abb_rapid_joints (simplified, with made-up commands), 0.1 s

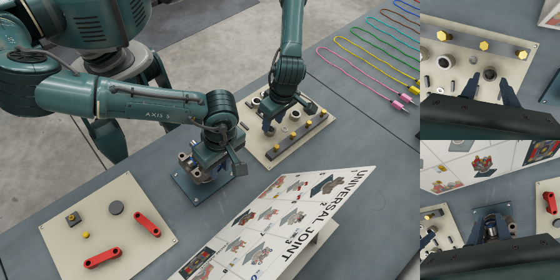R joints 104 4 -115 68 111 -72 58, 535 4 122, 5 0 -100, 1 -100 0, 26. L joints 97 46 -114 94 -86 71 45, 488 253 50, -1 1 -100, -1 -100 -1, 45. Torso joints 431. Base. Camera 761 -211 716, -43 35 -83, 62 78 1
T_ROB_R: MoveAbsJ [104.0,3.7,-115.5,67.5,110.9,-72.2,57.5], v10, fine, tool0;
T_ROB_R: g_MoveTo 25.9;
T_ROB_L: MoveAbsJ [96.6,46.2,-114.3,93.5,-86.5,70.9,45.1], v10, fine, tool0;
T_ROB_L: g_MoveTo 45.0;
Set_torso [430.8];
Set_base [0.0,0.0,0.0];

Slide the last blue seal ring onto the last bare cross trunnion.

T_ROB_R: MoveAbsJ [104.1,3.9,-115.5,68.0,110.8,-72.1,57.8], v20, fine, tool0;
T_ROB_R: g_MoveTo 21.1;
T_ROB_L: MoveAbsJ [95.9,46.0,-114.4,93.3,-87.0,70.2,45.2], v40, fine, tool0;
